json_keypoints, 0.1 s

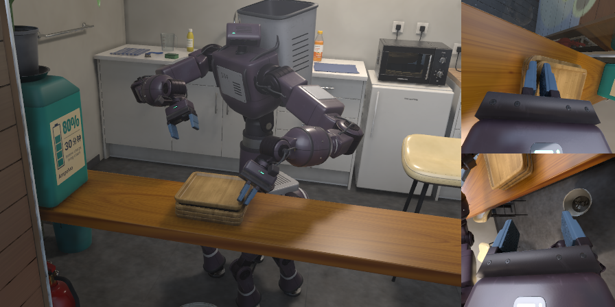R 536 244 1039, 13 71 -69, 62 -60 -51, 76. L 570 678 975, 69 16 -71, 62 -62 47, 10. Camera 1222 1596 1574, -51 -77 -38, -84 53 4
{"right": {"points": [520.6, 158.3, 1122.0, 506.6, 272.7, 1063.5, 565.8, 214.6, 1014.7]}, "left": {"points": [487.5, 658.9, 1060.1, 579.6, 668.4, 982.3, 560.9, 687.1, 968.2]}}

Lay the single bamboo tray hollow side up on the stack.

{"right": {"points": [498.1, 119.8, 1133.5, 481.4, 235.1, 1075.7, 543.3, 174.7, 1024.7]}, "left": {"points": [489.7, 668.3, 1060.0, 578.7, 681.2, 980.0, 566.1, 693.7, 970.5]}}
